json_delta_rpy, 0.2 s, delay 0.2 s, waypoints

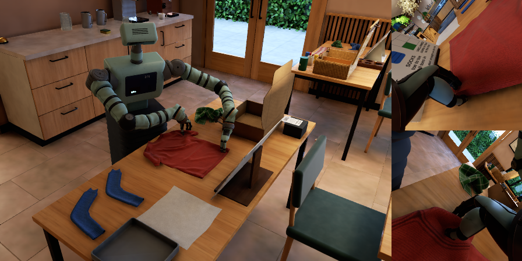R 293 197 13, 0 0 -100, -43 90 -1, 31, tips 12 15 104, 18 58 106, 3 59 105. L 556 290 13, 1 -1 -100, -74 68 -1, 23, tips 12 -22 104, 18 -57 105, 3 -56 105. Base. Camera 1716 -600 968, -74 45 -50, 51 86 2

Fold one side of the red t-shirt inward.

{"right": {"position": {"x": 1.4, "y": -0.1, "z": -2.0}, "rotation": {"roll": 0.2, "pitch": 0.2, "yaw": -1.0}, "grip": 0.27, "thumb": {"thumb_x": 1.0, "thumb_y": 4.0, "thumb_z": 1.0}, "index": {"index_x": 0.0, "index_y": -6.0, "index_z": 0.0}, "middle": {"middle_x": 0.0, "middle_y": -5.0, "middle_z": 0.0}}, "left": {"position": {"x": 0.5, "y": -0.1, "z": -2.0}, "rotation": {"roll": 1.0, "pitch": 0.6, "yaw": 0.1}, "grip": 0.18, "thumb": {"thumb_x": 0.0, "thumb_y": -4.0, "thumb_z": 0.0}, "index": {"index_x": 0.0, "index_y": 6.0, "index_z": 0.0}, "middle": {"middle_x": 0.0, "middle_y": 4.0, "middle_z": 0.0}}, "base": {"forward": 0.0, "left": 0.1, "turn_left": 0.0}}
